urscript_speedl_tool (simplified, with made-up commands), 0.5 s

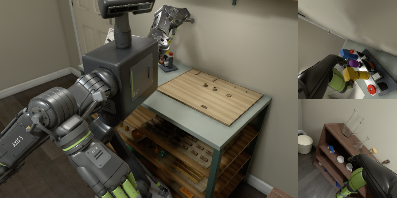R -78 442 308, 0 100 0, 86 0 -50, 96, tips 15 -12 123, 21 106 124, 4 106 125, -13 107 122, -28 104 102. L 130 574 1660, -31 94 -15, 46 1 -89, 38, tips 15 -19 124, 24 -72 125, 7 -72 125, -10 -43 56, -22 -42 51. Base. Camera 801, -1 55 84, 100 1 0

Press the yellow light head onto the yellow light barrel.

right: speedl(in_tool([0.000, 0.000, 0.000, 0.00, 0.00, 0.00]), a=5)
right: rq_move(0)
right: set_thumb([0.000, 0.000, 0.000])
right: set_index([0.000, 0.000, 0.000])
right: set_middle([0.000, 0.000, 0.000])
right: set_ring([0.000, 0.000, 0.000])
right: set_little([0.000, 0.000, 0.000])
left: speedl(in_tool([0.004, 0.001, 0.008, 0.00, 0.00, 0.00]), a=5)
left: rq_move(195)
left: set_thumb([0.000, 0.000, 0.000])
left: set_index([0.000, 0.000, 0.000])
left: set_middle([0.000, 0.000, 0.000])
left: set_ring([0.000, 0.000, 0.000])
left: set_little([0.000, 0.000, 0.000])
set_base([0.000, 0.000, 0.000])
